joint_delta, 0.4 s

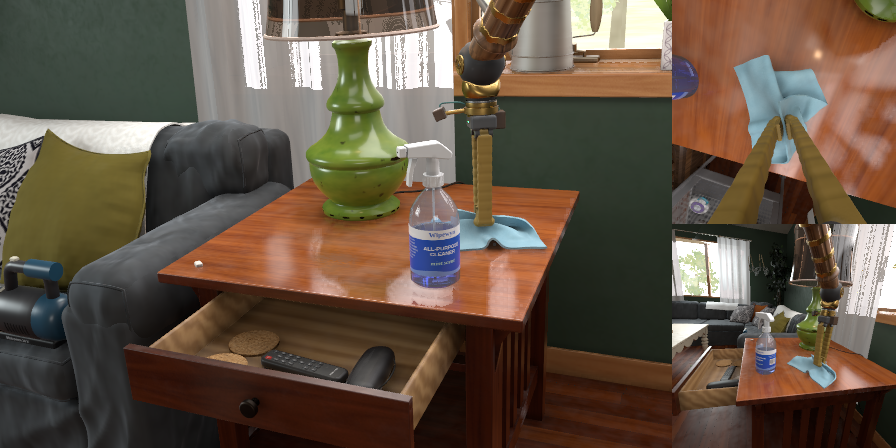R joints -38 52 80 1 51 -76, 803 625 678, -6 -3 -100, 91 40 -6, 4. Camera -645 274 1188, 85 41 -33, 41 -91 -7

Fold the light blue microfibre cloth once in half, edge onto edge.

R524534396550641583496
